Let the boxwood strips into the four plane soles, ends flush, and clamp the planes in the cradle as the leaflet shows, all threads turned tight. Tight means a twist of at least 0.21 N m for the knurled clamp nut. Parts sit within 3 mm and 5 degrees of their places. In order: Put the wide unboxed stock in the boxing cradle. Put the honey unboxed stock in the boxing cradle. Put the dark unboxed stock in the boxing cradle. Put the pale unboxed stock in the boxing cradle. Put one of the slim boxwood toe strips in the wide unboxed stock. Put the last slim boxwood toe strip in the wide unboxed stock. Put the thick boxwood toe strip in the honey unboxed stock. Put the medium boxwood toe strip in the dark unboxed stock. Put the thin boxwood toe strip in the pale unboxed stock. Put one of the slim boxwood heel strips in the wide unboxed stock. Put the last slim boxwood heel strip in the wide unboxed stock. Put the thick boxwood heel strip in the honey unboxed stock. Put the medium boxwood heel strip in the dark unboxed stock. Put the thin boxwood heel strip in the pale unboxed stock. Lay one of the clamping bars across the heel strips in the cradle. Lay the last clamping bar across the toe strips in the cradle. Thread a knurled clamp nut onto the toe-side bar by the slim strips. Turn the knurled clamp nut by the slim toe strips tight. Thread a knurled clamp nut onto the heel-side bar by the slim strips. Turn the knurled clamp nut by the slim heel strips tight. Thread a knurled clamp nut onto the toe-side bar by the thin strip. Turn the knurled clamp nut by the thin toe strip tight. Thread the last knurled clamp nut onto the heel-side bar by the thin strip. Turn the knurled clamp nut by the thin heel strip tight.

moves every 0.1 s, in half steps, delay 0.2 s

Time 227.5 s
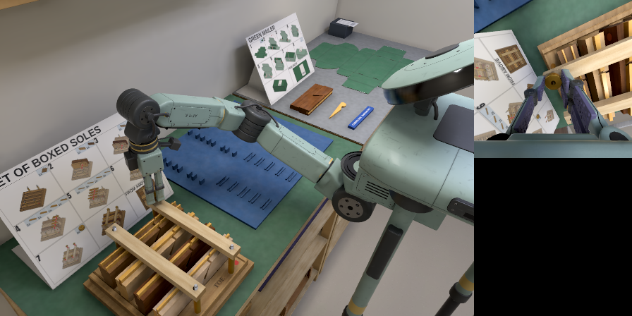C540 R454661413500600500552500415029e516641465

R500500500500504500493
R500500500500538500504
R500500500500582500500
R500500500500608500500
R500500500500612500500
R500500500500614500500
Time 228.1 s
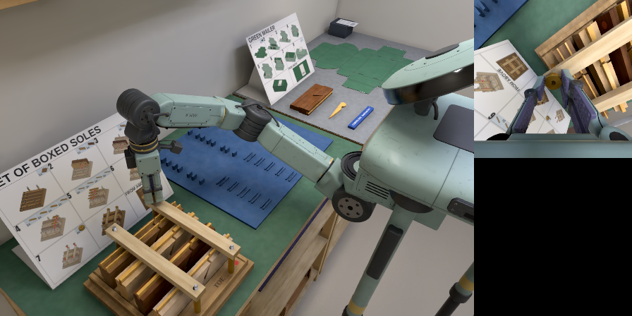C540 R454661413500600500525500403029e517640465

R500500500500616500500
R500500500500616500500
R500500500500616500500
R500500500502616501500
R500500500502616501500
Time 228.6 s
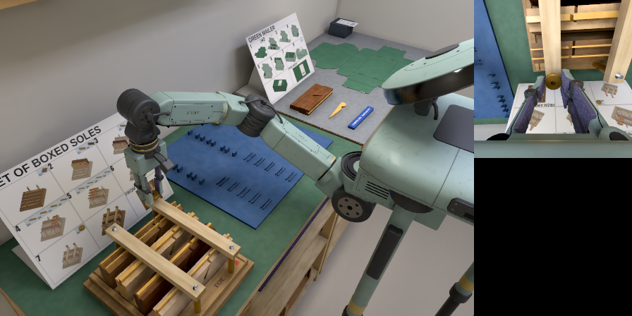C540 R454661413500600500430500429029e519635465

R500502500500612500500e513474497
R500502500500616500500
R500502500500616500500
R500502500500614500500e502496499
R500500500500616500500
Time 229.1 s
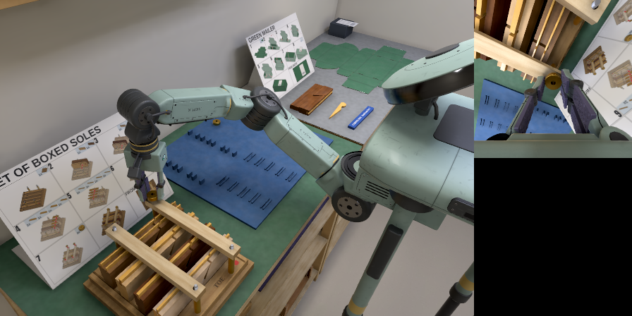C540 R454661412500600500403500526029e522629465

R500500500500612500500e496504499
R500500500500614500500e496504501
R500500500500616500500
R500500500500616500500e500500500
R500500500500614500500
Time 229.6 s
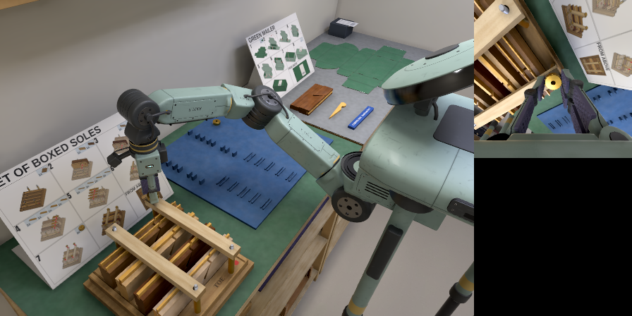C540 R454661412500600500473500596029e523629464

R500500500501616498500e497504497
R500500500500616500500e498502499
R500500500500614500500e498502499
R500500500500616500500e498502499
R500500500500616500500
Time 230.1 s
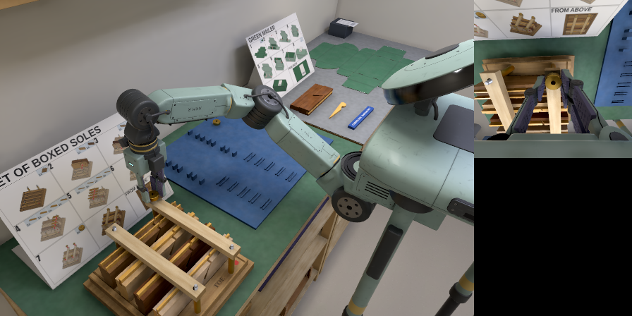C540 R454662413500600500569500572029e523628464

R500502500500614500500e500500500
R500500500500614500500e498502499
R500500500500614500500
R500500500500576500500
R500500500500534500500
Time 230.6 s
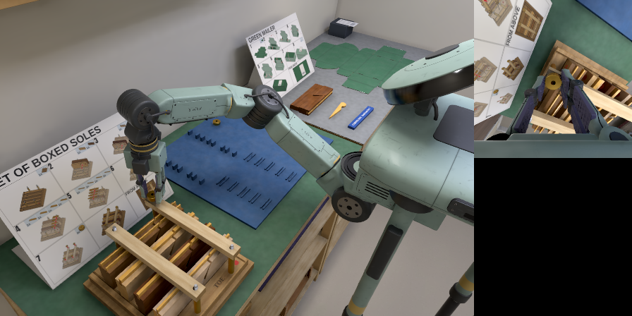C540 R454662413500600500597500476029e523628464

hold
hold
R500500500500500500510
R500500500500500500508
hold
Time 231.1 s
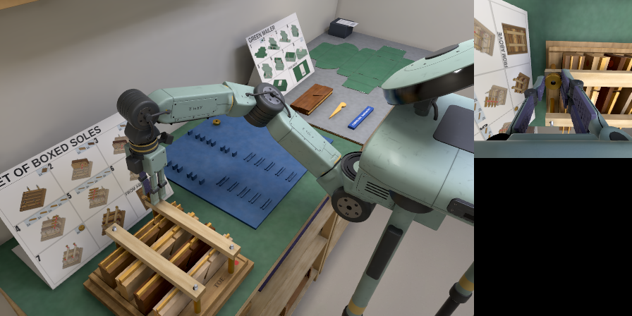C540 R454662413500600500583500444029e524626464

hold
R500500500500496500500
R500500500500462500500
R500500500500418500500
R500500500500392500500
